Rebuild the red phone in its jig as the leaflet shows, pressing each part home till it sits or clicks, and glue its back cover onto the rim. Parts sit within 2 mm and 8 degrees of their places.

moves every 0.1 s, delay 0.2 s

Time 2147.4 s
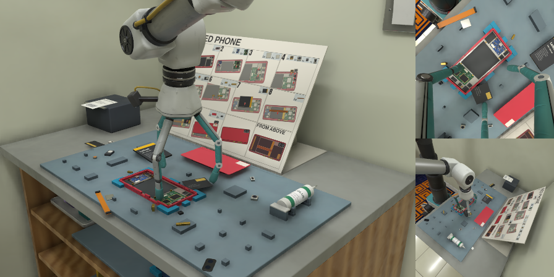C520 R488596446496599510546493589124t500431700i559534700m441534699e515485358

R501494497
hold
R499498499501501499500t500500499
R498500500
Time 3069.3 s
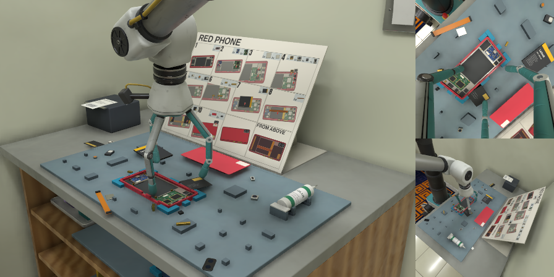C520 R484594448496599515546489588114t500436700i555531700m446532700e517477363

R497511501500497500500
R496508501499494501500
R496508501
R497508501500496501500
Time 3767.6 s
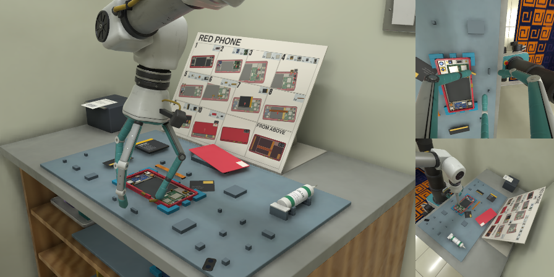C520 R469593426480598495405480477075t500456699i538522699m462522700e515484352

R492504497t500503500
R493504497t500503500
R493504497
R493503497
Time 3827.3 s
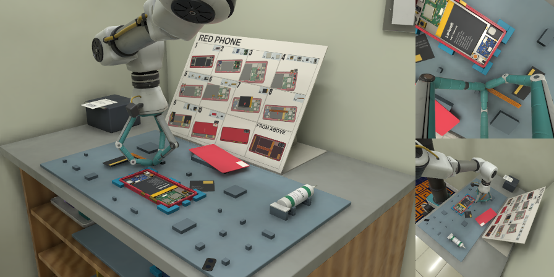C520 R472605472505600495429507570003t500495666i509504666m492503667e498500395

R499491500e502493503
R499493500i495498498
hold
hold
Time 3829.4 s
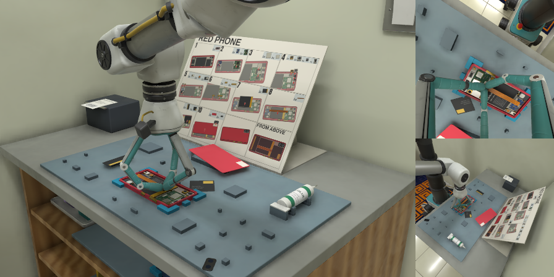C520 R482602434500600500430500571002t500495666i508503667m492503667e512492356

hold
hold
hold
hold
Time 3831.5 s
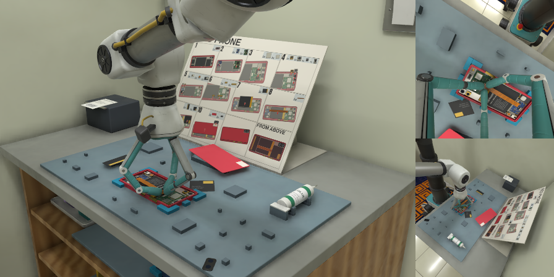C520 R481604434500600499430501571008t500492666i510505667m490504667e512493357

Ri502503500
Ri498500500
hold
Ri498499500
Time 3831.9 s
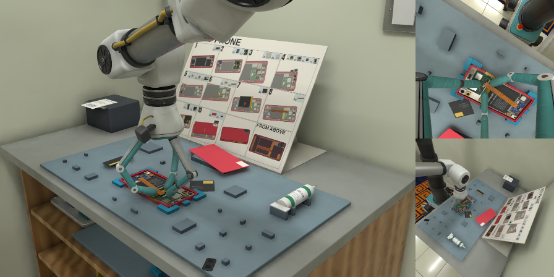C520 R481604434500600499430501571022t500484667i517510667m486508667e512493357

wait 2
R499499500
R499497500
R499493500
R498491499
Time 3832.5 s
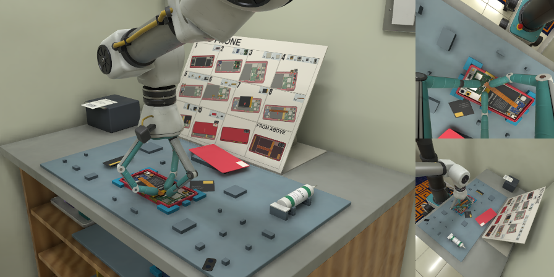C520 R481604434500600499430501571020t500484667i515509667m486508667e512493357

R498492499
hold
R499499500
hold
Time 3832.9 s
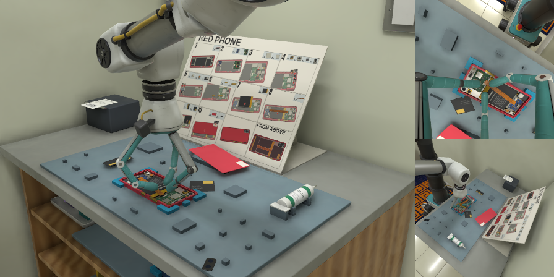C520 R481601434500600499430501571020t500484667i515509667m486508667e512492356

hold
R498500501500496499500
R497501502500491498500t500502499i497498499m503498499
R495501504501483498500t500502500i499499500m502499500
R494502505501475497500t500501500i499499500m501499500
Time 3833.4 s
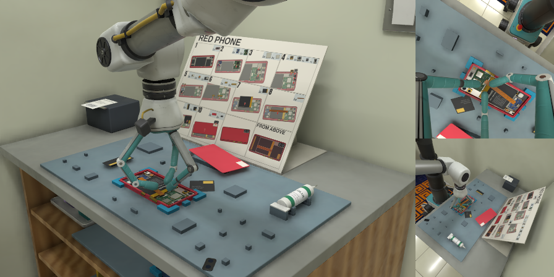C520 R482601434500600499429501570020t500484667i515509667m486508667e512492356

R494501507502469496500t500503499i496498498m504498498
R494501507502466495500t500500501i499500500m501500500
R493501507502465495500t500502499i497498499m503498499e501495512
R493501508501465495500t500499501i501500502m498501502e501494514
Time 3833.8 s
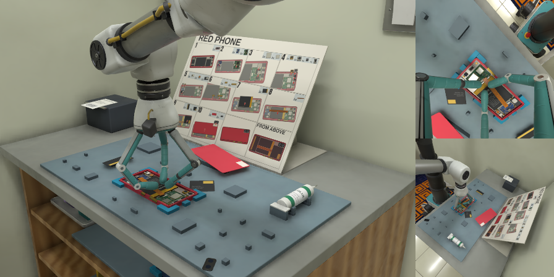C520 R480601436504600501412503547013t500487666i511507666m489506666e512492358

R493502508501465494500e501494515
R493502508500465494500
R493502507500465493500
R493501507499465493500
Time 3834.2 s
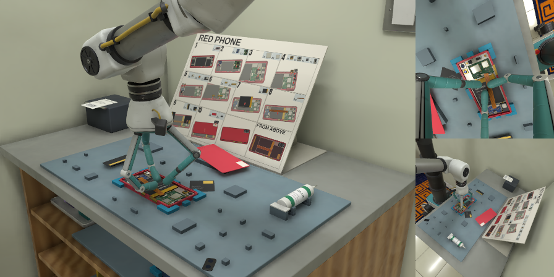C520 R479601439509599505401508509014t500486667i511507668m488507668e513490362

R493501507499466493500
R493502507499467493500
R494502506499471494500
R496501505499476495500
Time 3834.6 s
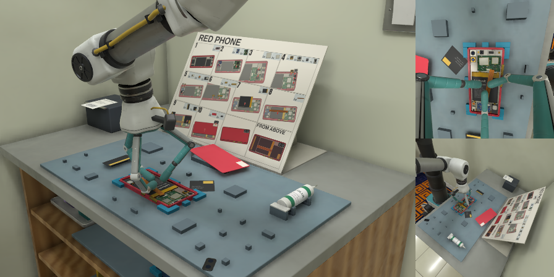C520 R477602442513599509406516469015t500486667i512507668m488507668e513489367

R497501503499483496500
R497502502499489497500
R497503501499494498500
R498504501
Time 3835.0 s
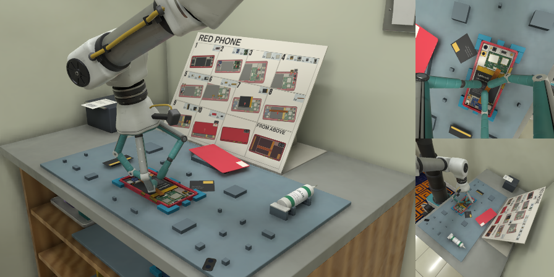C520 R477602444516598512419520445015t500486667i512507668m488507668e513488370

R498505500
R498506499
hold
hold
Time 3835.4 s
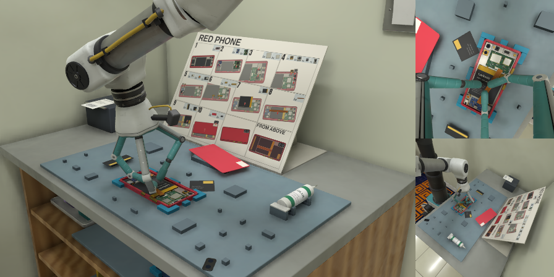C520 R476603444517598512421521442015t500486667i512507668m488507668e512488372

R499503499500498500500
R499503499500495500500
R499503499500494500500i501502501
R499502499500493500500m500501501
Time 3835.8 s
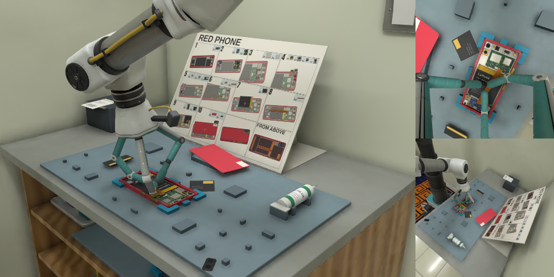C520 R476603444517598512422520441014t500486667i512506667m488506667e512489372

R499502499500493500500
R499502499500493500500
R498502499500493500500m500502501
R498502499500493500500
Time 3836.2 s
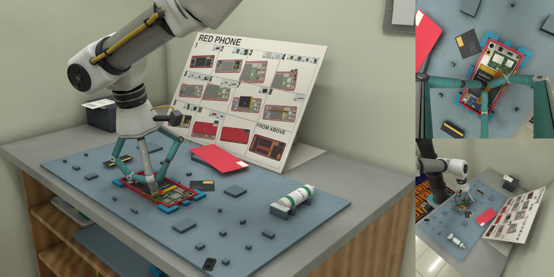C520 R476603444515598513427520435014t500486667i511507667m488506667e512488371

Ri502502502
hold
Rm499501502
hold
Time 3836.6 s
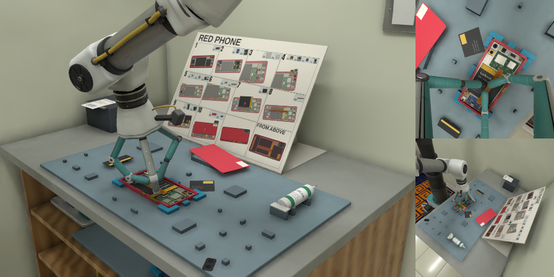C520 R476603445514598514431520430015t500486667i512507667m488507667e513487371

hold
R499501498
R498499498t500497500i505503502m496503501
R497495497t500494500i508505502m493505501
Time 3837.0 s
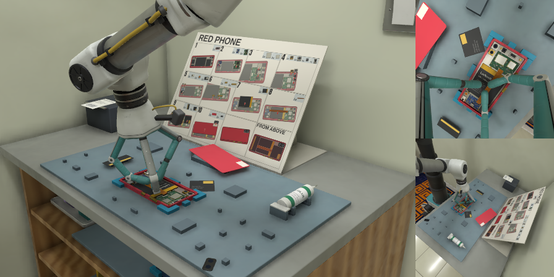C520 R476603445514598514431520430015t500486667i512507667m488507667e513487371

R495491496m493505501
R493489494t500498500i503501500m497502500e503492498
R492491494i499499499m501499499
R493494495i498498499m502498499
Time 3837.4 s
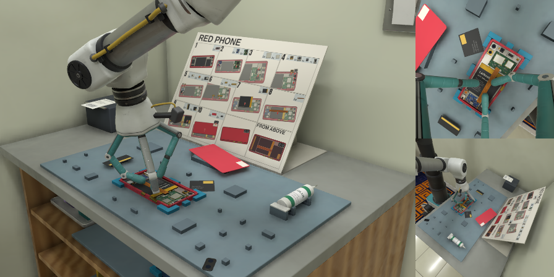C520 R475601444514598514431520430030t500480667i519512669m481512669e513486370

hold
hold
hold
hold
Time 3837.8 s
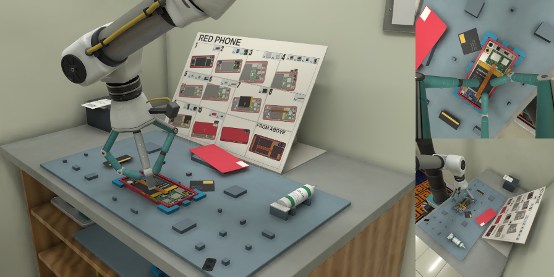C520 R474599442514598514431520430026t500481667i517510668m483510668e514485370

R501504502500498500500t500505500i495497499m504497500
R504507504501497499500
R505509506501496499500t500501500i499500499m501500499
R504508505500496500500t500503499i496498498m504498498
R502507504t500501500i499499500m502499500
R500507502t500502499i498499499m503498499
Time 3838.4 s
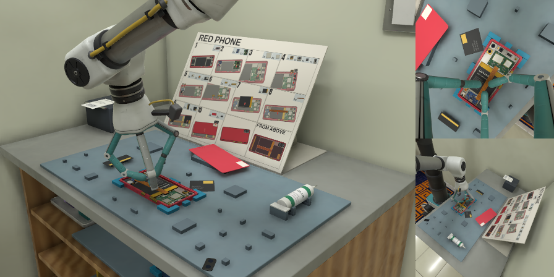C520 R475601444514598515433521429018t500485667i513508667m486508667e514485370

R499507500t500500501i501500501m499500501
R499506499
hold
hold
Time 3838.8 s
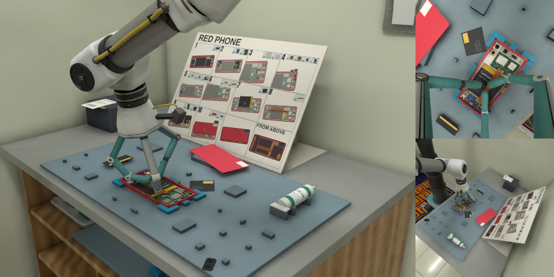C520 R476603445514598515435520427014t500487667i512507666m489506666e513486371

R499502500500503499500i500501501
R499502499500505499500
Ri500501502m499501502
R499502499500503500500
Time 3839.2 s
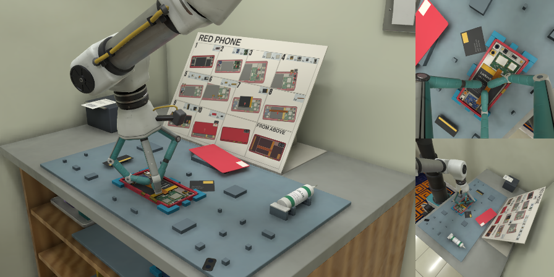C520 R476603445514598515435520427014t500486668i512506666m488506667e513486371

Ri501501502
hold
hold
R498501500m499501502
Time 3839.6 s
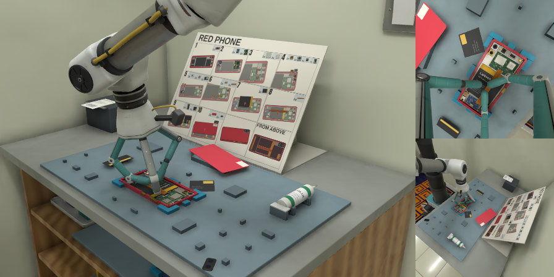C520 R476603444515598515432521430014t500486668i512507667m488507667e513486371

R498499499t500497500i503502502m497503502
R497495498t500494500i507504502m493505502
R495491496i508505501m492505501
R493489494i505503500m495502500
R492490493i500500499m500499499
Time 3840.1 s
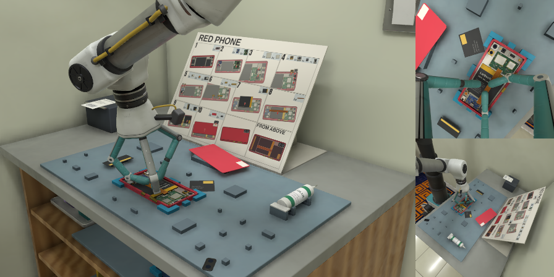C520 R476603444514598514431520430021t500483668i514508668m486509669e513486371

Ri498499499m502498499
R496498497
hold
Ri499499500
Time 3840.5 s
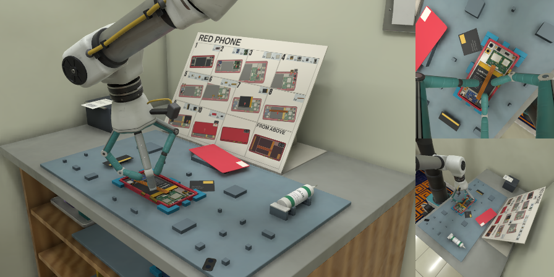C520 R474599442515598515431521430028t500481668i518511668m482510668e514485369

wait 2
R501504502500496500500t500505500i495497500m505498500
R503507505500493500500
R504508506500492500500t500501499i499499499m501499499
R503507506500493500500t500504498i496498498m504497498
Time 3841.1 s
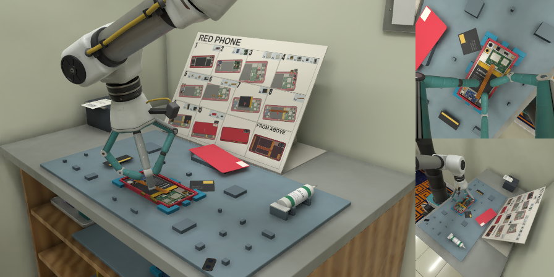C520 R474599442514598515432521430024t500482668i516509668m484509668e514485369

R502505504500495500500t500501500i499500500m501499500
Rt500501501
hold
hold
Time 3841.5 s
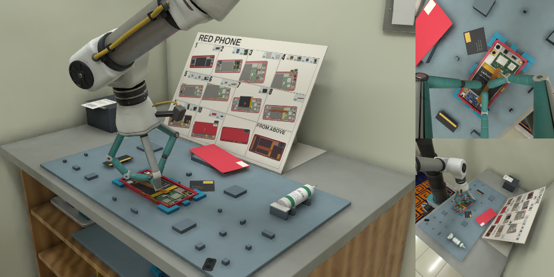C520 R476602445513598516438520424013t500487666i511506667m489506667e514485370

R498502499
R498504499
R498506499
R499506500
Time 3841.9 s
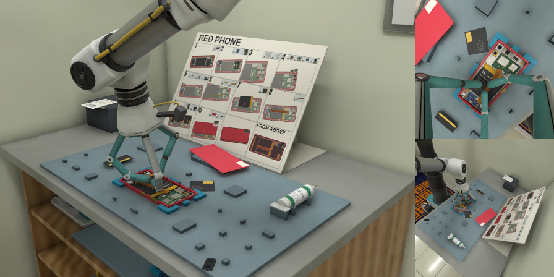C520 R476602445513598516439520424015t500486668i511507667m488507667e514485370

hold
hold
Ri501500501
hold
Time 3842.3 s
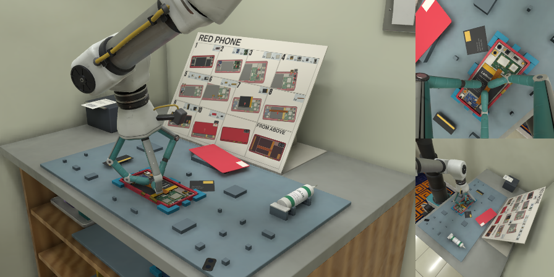C520 R476603445513598516439520424015t500486668i512507667m488507667e513485370

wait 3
R499502500500502499500
R499502500500503499500m500501501
R499502500500504500500
R499502500500504500500i501500502
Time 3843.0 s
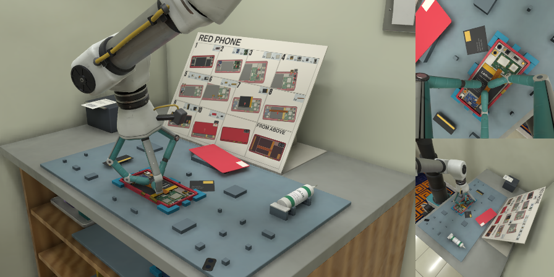C520 R476603445513598516439520424015t500486668i512507667m488507667e513486371

R499502499500505500500m499500502
R499502499500505500500
R499502499500505500500
R499502500500505500500
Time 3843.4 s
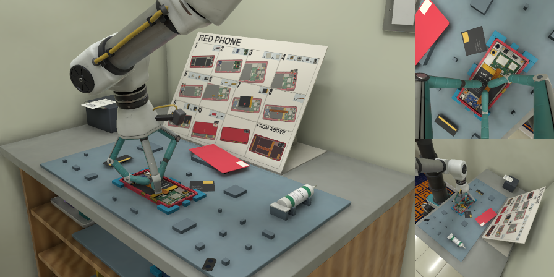C520 R476603445514598515435520427015t500486668i512507667m489507667e513486371

Rm498501502
hold
Ri501501501
Rm498500501
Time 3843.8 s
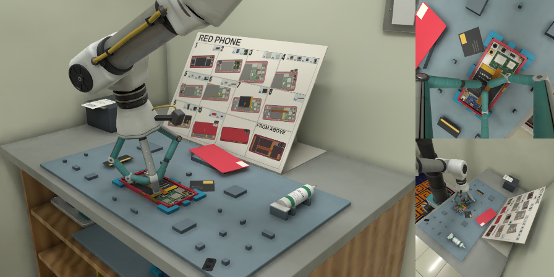C520 R476603445514598514431520430015t500486668i512507668m489507667e513487371

hold
hold
hold
R499503499m497501502
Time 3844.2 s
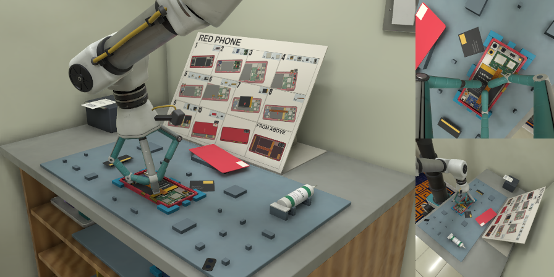C520 R476603445514598514431520431015t500486668i512507667m489507667e513487371

R499504499500501499500
R499505499
R499506499
Ri501501502
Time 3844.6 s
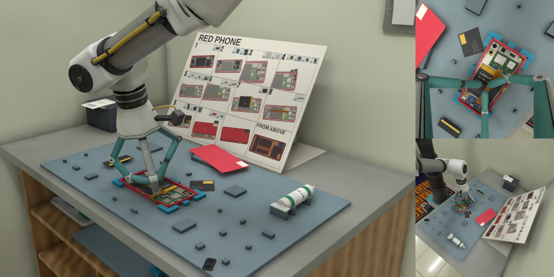C520 R476603445515598514431520431015t500486668i512507667m488507667e513487371

hold
Ri501501503
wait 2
R499507499m497502503
R499508499i501501504
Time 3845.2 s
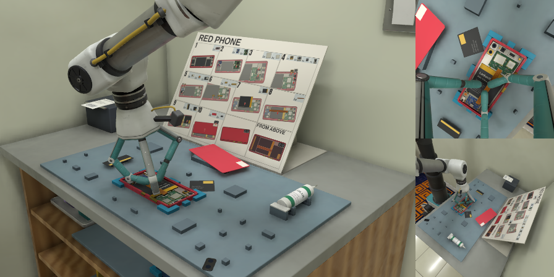C520 R476604445515598514430521431015t500486668i512507667m488506667e513487371

hold
R499508499i502502504m497502504
Rm497503504
Ri502503505
Rm496503505
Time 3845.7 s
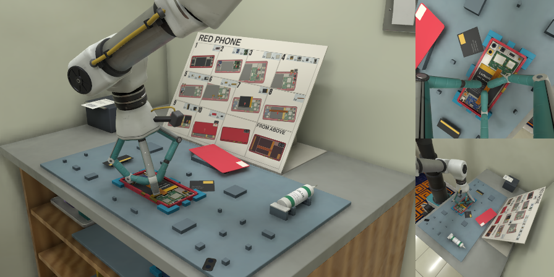C520 R476604445515598514430521431014t500486668i512506666m488506666e513487371

hold
Rm496504505
Ri502503506m496504506
hold
Ri502504506
R499509499
R499510499m496504506
R498511499
Ri502504506m495504506
R499511498m495505506
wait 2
Rm494505507
hold
Ri502505507
Rm494506507
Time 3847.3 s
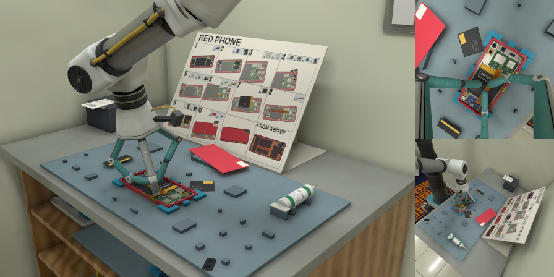C520 R476604445515598514430521431014t500486668i512506667m489506667e513487371

hold
hold
R498509498
R498506498m493506507
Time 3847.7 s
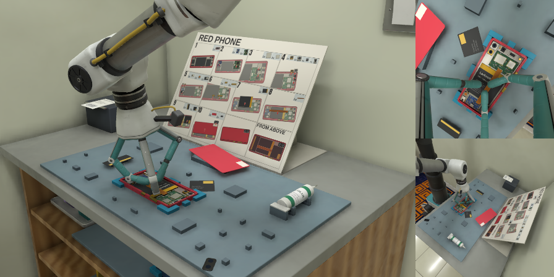C520 R476604445515598514430520431015t500486668i512507667m488506667e513487371

R498504498i503505507
R498503499i503505506
hold
hold
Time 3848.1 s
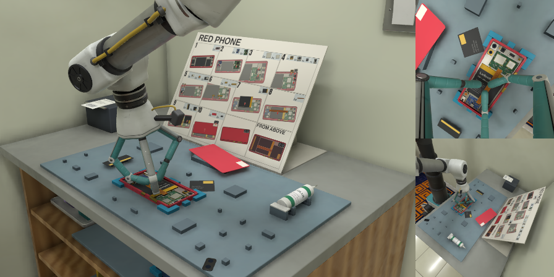C520 R476603445515598514430520431015t500486668i511507668m488507668e513487371

Rm494504504
R498505498i503503503m495503503
Ri503503502
Ri503502502m496502503
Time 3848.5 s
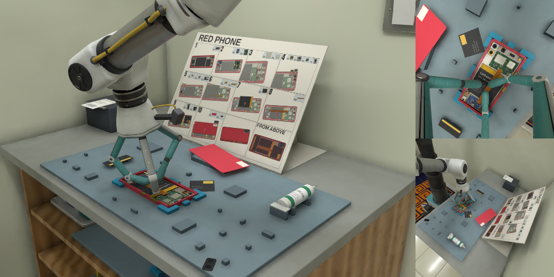C520 R476603445515598514430520431017t500486668i512508670m487509670e513487371

Rm496502502
Ri503502502m496501502
R498504498500498500500i503502501
R498504499500496500500m497501502
